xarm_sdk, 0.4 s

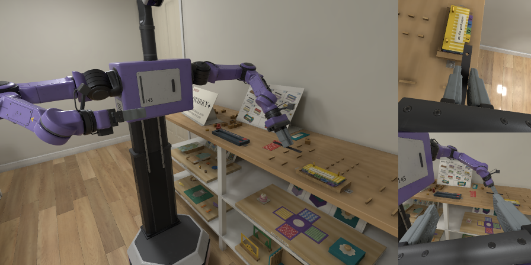R 373 -202 327, -18 98 -7, 95 19 23, 94. L 524 379 117, 61 0 -79, 0 -100 0, 15. Base. Camera 1043 -388 505, -79 50 -35, 55 84 -5
right.set_servo_cartesian([372.6, -202.1, 326.7, 107.0, -76.2, 173.8])
right.set_gripper_position(850)
left.set_servo_cartesian([524.4, 378.6, 117.3, 179.8, -37.8, 0.3])
left.set_gripper_position(135)
base.move(0.0, 0.0, 0.0)

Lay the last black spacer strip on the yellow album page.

right.set_servo_cartesian([371.3, -202.2, 327.1, 106.8, -76.1, 174.0])
left.set_servo_cartesian([523.3, 378.5, 118.1, 179.8, -37.9, 0.3])
left.set_gripper_position(0)
base.move(94.5, 0.0, 0.0)
